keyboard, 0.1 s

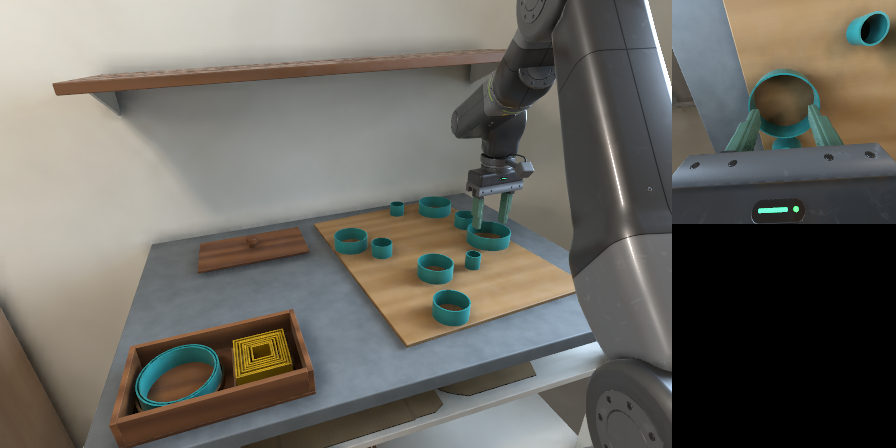R 330 375 781, 0 100 0, -96 0 -29, 58. Base. Camera 437, -2 42 91, 100 5 0

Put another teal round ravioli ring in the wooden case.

> f5
